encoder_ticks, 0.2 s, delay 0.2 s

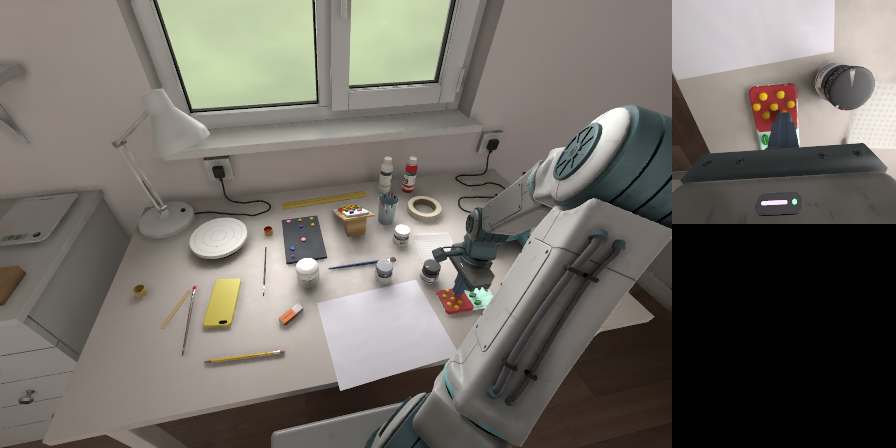R joints 60 28 25 122 -21 34 70, 388 -263 780, 0 0 -100, 100 0 0, 0. Torso joints 403. Base. Head -11 42. Camera 6 133 1421, 72 -14 -67, -20 -98 0
2728,2368,2333,3431,1814,2439,2844,0,403,0,0,2048,1920,2530

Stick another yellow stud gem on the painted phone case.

2702,2318,2386,3392,1852,2528,2879,15,403,0,0,2048,1919,2530
